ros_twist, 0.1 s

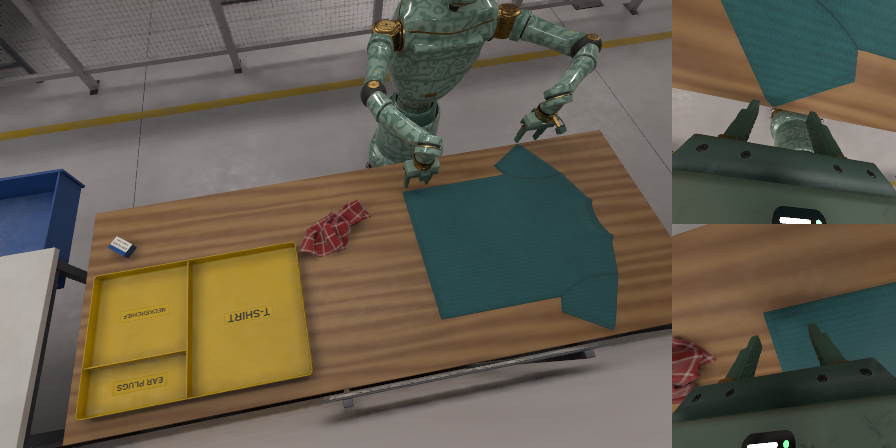R 676 -234 88, 1 1 -100, -2 100 1, 66. L 552 244 85, 0 -1 -100, 1 -100 1, 66. Base. Camera 1278 -608 1137, -42 5 -91, 17 99 -3

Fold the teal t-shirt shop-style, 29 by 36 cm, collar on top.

right_twist: {linear: {x: -0.002, y: -0.004, z: -0.007}, angular: {x: 0.00, y: 0.00, z: 0.00}}
right_gripper: {position: 0.062}
left_twist: {linear: {x: -0.005, y: -0.001, z: -0.006}, angular: {x: 0.00, y: 0.00, z: 0.00}}
left_gripper: {position: 0.062}
cmd_vel: {linear: {x: 0.000, y: 0.000}, angular: {z: 0.00}}
